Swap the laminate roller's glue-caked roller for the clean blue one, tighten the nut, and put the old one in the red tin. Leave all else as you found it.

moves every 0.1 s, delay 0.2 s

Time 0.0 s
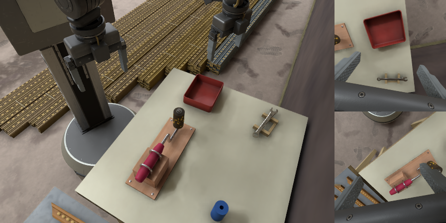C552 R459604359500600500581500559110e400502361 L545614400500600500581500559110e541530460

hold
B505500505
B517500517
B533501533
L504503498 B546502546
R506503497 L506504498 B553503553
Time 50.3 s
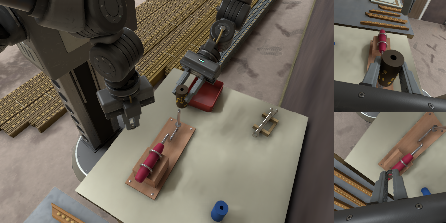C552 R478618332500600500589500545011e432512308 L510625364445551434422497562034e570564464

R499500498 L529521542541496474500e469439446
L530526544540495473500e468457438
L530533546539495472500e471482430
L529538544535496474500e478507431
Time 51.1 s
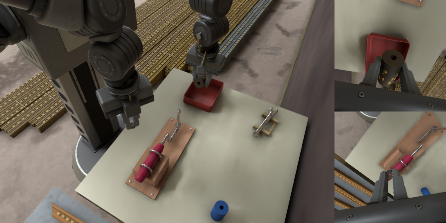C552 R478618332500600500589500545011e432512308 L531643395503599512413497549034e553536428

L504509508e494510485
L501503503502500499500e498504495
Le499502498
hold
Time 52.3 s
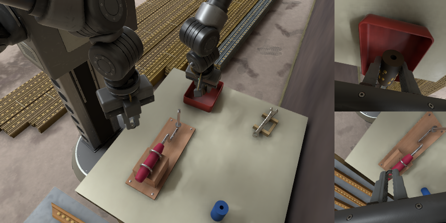C552 R478618333500600500589500545011e432512308 L535659402516594530412500547034e550550414

L500513500e500513497
L500507500e498507497
L500507500499500500516e500504499
L500506500
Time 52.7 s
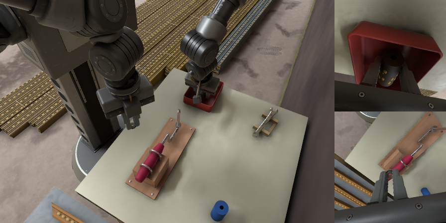C552 R478618333500600500589500545011e432512308 L535666402516594531412500547034e552559413

hold
hold
hold
hold
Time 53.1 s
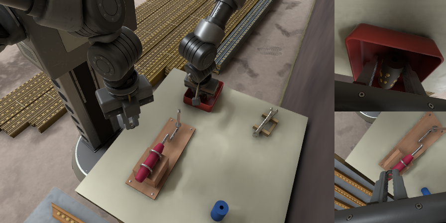C552 R478618332500600500589500545011e432512308 L535667402517594531412500547050e552559412

hold
hold
L500492501
L500481500
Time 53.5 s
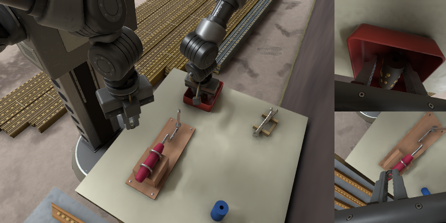C552 R478618333500600500589500545011e432512308 L535667402516594530412500547050e552559413

L500464497499500500500
L499456491497499501514
L500462473490497502500
L500476455483495503500
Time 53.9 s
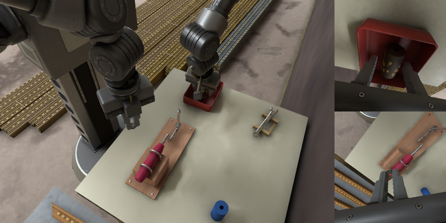C552 R478618332500600500589500545011e432512308 L535659401516594529412500547050e552554415

L501489440478494505500
L501495436476494506500
L501498433475494506500e508509509
L500497433475494506500
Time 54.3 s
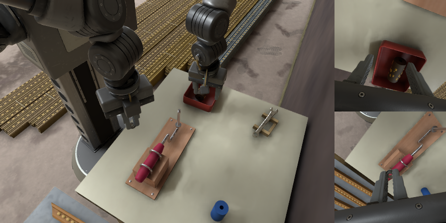C552 R478618333500600500589500545011e432512308 L535650384510599508409506541064e553546420

L500497434475494507500
L500496434476494508500
L502496435476494508500
L501496434476494509500
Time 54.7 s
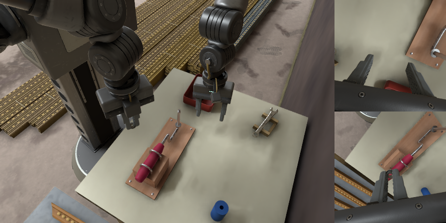C552 R478618333500600500589500545011e432512308 L535649359502597477405509531064e556551423

L500497435477495509500
L500498436479496508500
L501500436482496507500e494530483
L501502436484497506500e489528477
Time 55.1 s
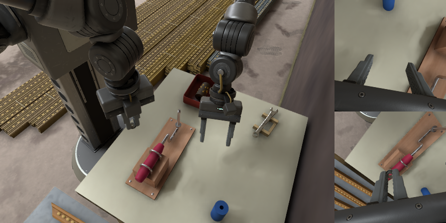C552 R478618333500600500589500545011e432512308 L535647334494587450402506521064e559561423

L501504441487497505500
L500506446489498504500
L500506457493499503500
L500504470495499502500
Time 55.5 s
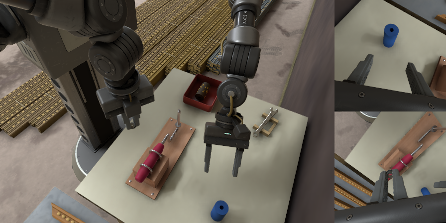C552 R478618332500600500589500545011e432512308 L536648311490575435401502517064e555572415

L500502484
L499502494
hold
hold
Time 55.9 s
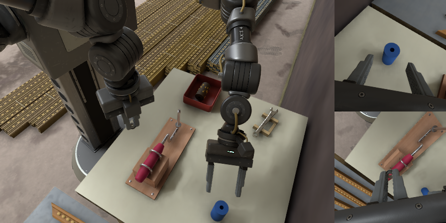C552 R478618332500600500589500545011e432512308 L536649300489571430401500516064e550578408

hold
L499507494
L498513487
L496521480
L496523478
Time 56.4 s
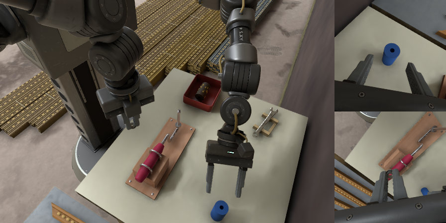C552 R478618333500600500589500545011e432512308 L536650300489571430401500515064e549579407

L496521479
L497516484
L498509491
hold
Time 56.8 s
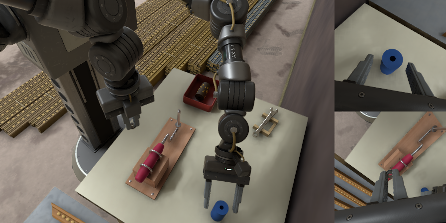C552 R478618332500600500589500545011e432512308 L535658292489571430401500516064e541586399

L500500500
hold
hold
L500500500500500500460
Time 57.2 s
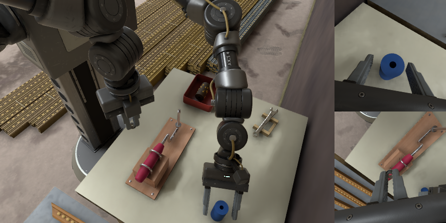C552 R478618333500600500589500545011e432512308 L534660290489571430401500516064e538588397

L500500500500500500460
L500500500500500500460
L500500500500500500460
R500500500 L500500500500500500490
